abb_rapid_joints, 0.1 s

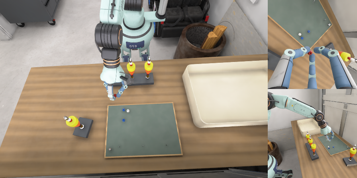R joints 11 19 89 3 37 59, 596 -116 166, 42 -8 -91, 27 -94 21, 14, tips 0 -16 146, 11 7 145, -14 7 147. Torso joints 206. Base. Camera 842 -24 689, -46 -1 -89, 5 100 -4
MoveAbsJ [11.1,18.6,88.9,2.9,37.2,59.3], vmax, fine, tool0;
g_MoveTo 13.7;
Set_thumb [0.0,-16.0,146.2];
Set_index [10.8,6.7,145.0];
Set_middle [-14.0,7.3,146.6];
Set_torso [205.9];
Set_base [0.0,0.0,0.0];

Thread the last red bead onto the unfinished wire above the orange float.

MoveAbsJ [11.9,11.3,94.7,2.2,39.2,59.9], vmax, fine, tool0;
g_MoveTo 10.6;
Set_thumb [0.0,-14.6,145.6];
Set_index [10.5,6.7,144.9];
Set_middle [-12.7,5.1,145.9];
Set_base [-0.2,0.0,0.0];
